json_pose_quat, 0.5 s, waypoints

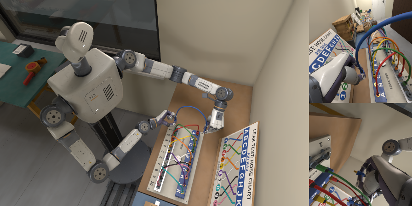R 395 257 146, 81 51 -28, -53 85 1, 1, tips 18 35 106, 19 57 107, 6 45 63, -10 43 56, -22 42 50. L 567 287 189, -24 -31 -92, -63 77 -9, 2, tips 15 -35 124, 16 -59 125, 7 -45 63, -10 -43 56, -22 -42 51. Base. Camera 772 -244 1203, -44 39 -81, 75 66 -8
{"right": {"position": [0.395, 0.257, 0.146], "rotation": [0.577, -0.219, 0.769, 0.169], "gripper": 0.001, "thumb": [0.018, 0.035, 0.106], "index": [0.019, 0.057, 0.107], "middle": [0.006, 0.045, 0.063], "ring": [-0.010, 0.043, 0.056], "little": [-0.022, 0.042, 0.050]}, "left": {"position": [0.567, 0.287, 0.189], "rotation": [0.168, 0.323, -0.925, 0.106], "gripper": 0.002, "thumb": [0.015, -0.035, 0.124], "index": [0.016, -0.059, 0.125], "middle": [0.007, -0.045, 0.063], "ring": [-0.010, -0.043, 0.056], "little": [-0.022, -0.042, 0.051]}, "base": [0.000, 0.000, 0.000]}

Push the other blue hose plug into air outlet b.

{"right": {"position": [0.394, 0.257, 0.108], "rotation": [0.601, -0.031, 0.798, 0.026], "gripper": 0.000, "thumb": [0.021, 0.060, 0.088], "index": [0.024, 0.032, 0.088], "middle": [0.006, 0.044, 0.063]}, "left": {"position": [0.552, 0.281, 0.150], "rotation": [0.188, 0.053, -0.979, 0.053], "gripper": 0.000, "thumb": [0.017, -0.051, 0.118], "index": [0.019, -0.041, 0.118], "ring": [-0.011, -0.042, 0.056]}}
